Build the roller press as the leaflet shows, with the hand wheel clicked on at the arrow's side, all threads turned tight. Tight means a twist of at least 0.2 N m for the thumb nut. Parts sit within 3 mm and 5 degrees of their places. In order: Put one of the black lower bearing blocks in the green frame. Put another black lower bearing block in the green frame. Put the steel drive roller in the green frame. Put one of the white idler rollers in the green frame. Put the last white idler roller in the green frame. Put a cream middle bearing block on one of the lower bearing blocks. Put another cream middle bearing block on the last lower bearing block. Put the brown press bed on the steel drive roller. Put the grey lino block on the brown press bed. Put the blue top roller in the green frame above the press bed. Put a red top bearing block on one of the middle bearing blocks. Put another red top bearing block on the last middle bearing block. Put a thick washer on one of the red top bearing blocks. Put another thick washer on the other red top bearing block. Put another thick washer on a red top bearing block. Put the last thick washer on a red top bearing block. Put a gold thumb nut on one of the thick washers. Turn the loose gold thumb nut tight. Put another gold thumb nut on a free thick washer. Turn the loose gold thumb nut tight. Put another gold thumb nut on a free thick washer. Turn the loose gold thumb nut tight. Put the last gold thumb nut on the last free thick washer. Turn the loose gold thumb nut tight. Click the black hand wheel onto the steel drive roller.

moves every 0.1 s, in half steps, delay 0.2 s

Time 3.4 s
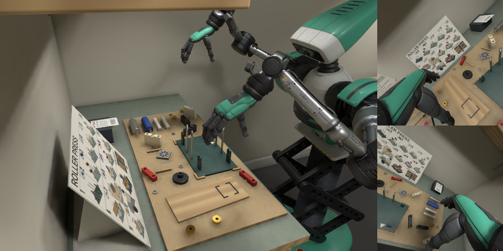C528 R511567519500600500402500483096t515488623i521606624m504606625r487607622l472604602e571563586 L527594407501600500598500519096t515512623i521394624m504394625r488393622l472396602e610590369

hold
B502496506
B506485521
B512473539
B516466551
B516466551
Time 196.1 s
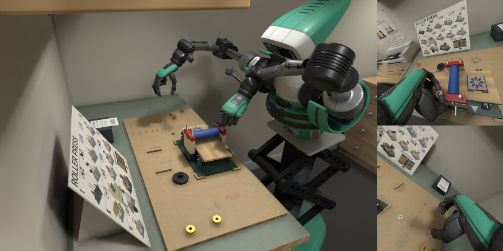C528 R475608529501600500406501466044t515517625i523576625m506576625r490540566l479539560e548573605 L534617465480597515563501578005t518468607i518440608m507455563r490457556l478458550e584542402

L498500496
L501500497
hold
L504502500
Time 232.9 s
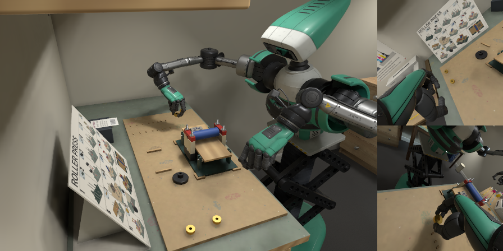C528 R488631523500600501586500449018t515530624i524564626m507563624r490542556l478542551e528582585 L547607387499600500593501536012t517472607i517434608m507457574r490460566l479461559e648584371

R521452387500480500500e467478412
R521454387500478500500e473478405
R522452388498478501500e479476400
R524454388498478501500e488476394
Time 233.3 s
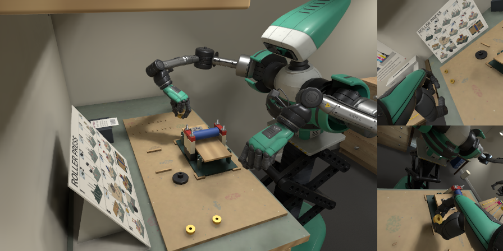C528 R492621500500600501592501462018t515530624i524564626m507563624r490543556l478542551e520578568 L547608387500600500593500536012t517472607i517434608m507457574r490460566l479461559e648584371

R524454388500480500500
R521460396500480500500
R514482431
R506506469498494501500
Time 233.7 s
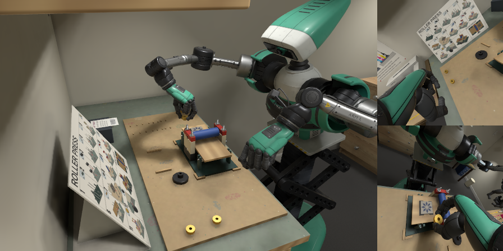C528 R497613479500600501597500475018t515530624i524564626m507563624r490543556l478542551e517573545 L547607387499600500593501536012t517472607i517434608m507457574r490460566l479461559e648584371

R500512496
R499506503
hold
hold
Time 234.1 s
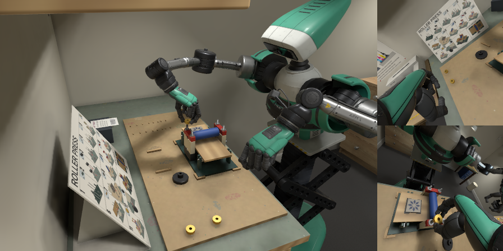C528 R499611467500600501599500483018t515530624i524564626m507563624r490543556l478542551e518573535 L547608387500600500593500536012t517472607i517434608m507457574r490460566l479461559e648584371

hold
R499502503
R497504503
R499508503
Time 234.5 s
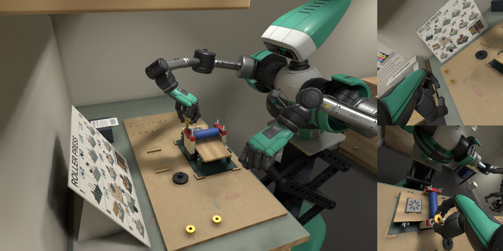C528 R499611467500600501599500483018t515530624i524564626m507563624r490543556l478542551e518573535 L547607387499600500593501536012t517472607i517434608m507457574r490460566l479461559e648584371

R501508502
R501510502
R500510500501500502500
R500512500
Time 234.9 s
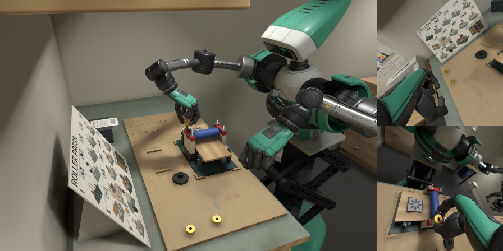C528 R499613467500600501598500483018t515530624i524564626m507563624r490543556l478542551e518574536 L547607387499600500593501536012t517472607i517434608m507457574r490460566l479461559e648584371

R500510500i499493498m499497500
R500510500
R500510500
R500512500e500496500
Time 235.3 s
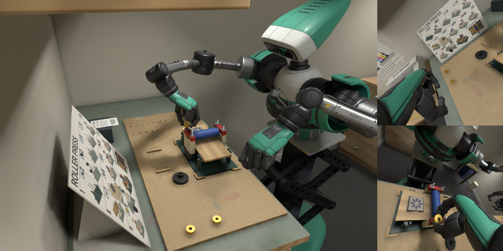C528 R499615467499600501598501483018t515530624i524564626m506563625r490543556l478542551e518575536 L547607387499600500593501536012t517472607i517434608m507457574r490460566l479461559e648584371

R500512500e500496500
R500498500e499502498
Re497510499
hold
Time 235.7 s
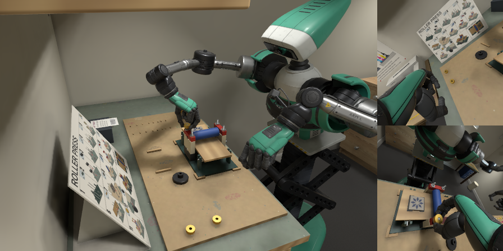C528 R499616467499600501599501483018t515530624i524563626m506563625r490543556l478542551e518574536 L547607387499600500593501536012t517472607i517434608m507457574r490460566l479461559e648584371

Rt500510498
hold
hold
R500500500500546500500t501517494i498489496m500493496l500500501
